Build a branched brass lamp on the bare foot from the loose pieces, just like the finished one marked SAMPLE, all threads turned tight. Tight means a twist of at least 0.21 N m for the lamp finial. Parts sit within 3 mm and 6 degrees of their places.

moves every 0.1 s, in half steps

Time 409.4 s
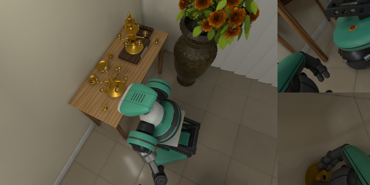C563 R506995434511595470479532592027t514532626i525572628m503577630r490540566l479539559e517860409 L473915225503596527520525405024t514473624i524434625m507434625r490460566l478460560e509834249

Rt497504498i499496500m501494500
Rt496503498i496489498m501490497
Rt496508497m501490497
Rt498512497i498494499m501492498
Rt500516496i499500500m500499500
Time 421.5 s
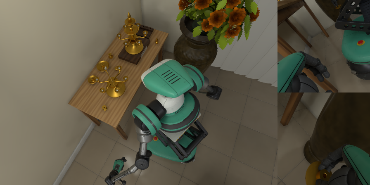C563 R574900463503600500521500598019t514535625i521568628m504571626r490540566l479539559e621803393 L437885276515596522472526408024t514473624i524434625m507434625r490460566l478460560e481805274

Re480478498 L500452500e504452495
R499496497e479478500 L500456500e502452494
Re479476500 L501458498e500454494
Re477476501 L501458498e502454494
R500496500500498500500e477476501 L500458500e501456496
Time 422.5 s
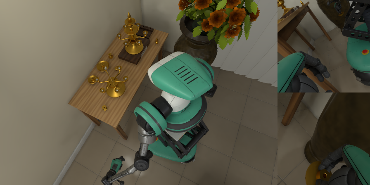C563 R574900464503600500521500598019t514535625i521568628m504571626r490540566l479539559e608791394 L437863275515596522472526408024t514473624i524434625m507434625r490460566l478460560e482782272

R500496500e465470510 L500462500e499454497
R499496497e463470512 L500464500e496456499
Re463470512 L500468500e496460501
R498496499e467474513 L501470498e498466499
R498496499e473480513 L500474500e501472498
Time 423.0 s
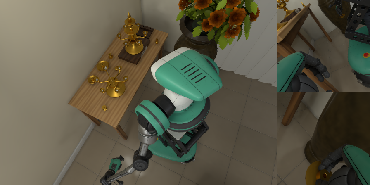C563 R574900463503600500521500598019t514535625i521568628m504571626r490540566l479539559e598784397 L437855275516596522472525407024t514473624i524434625m507434625r490460566l478460560e481771272

Re478482510 L500476500e501478496
Re481484509 L500480500e501480498
Re480486511 L501482498e501484498
L501486498e501488498
R499494502 L500490500e501492498
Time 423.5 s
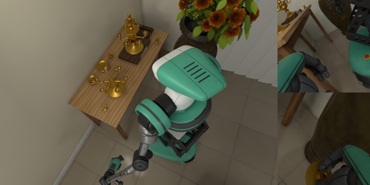C563 R574899463503600500521500598019t514535625i521568628m504571626r490540566l479539559e592780400 L437851275516596521472525407024t514473624i524434625m507434625r490460566l478460560e482767271

hold
hold
hold
R496492499
R494486498
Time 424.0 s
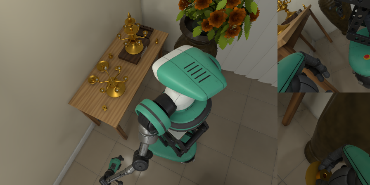C563 R573899463503600500521500598019t514535625i521568628m504571626r490540566l479539559e592780400 L437850275516596521472525407024t514473624i524434625m507434625r490460566l478460560e482766271

R494480498
R494478500
R490474499
R488470498
R486466498
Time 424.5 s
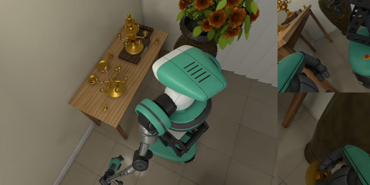C563 R571894463503600500521500598019t514535625i521568628m504570626r490540566l479539559e597779396 L437850275516596521472525407024t514473624i524434625m507434625r490460566l478460560e482766271

R486462498
R482458497
R480454496500498500500
R478452495
R478448495
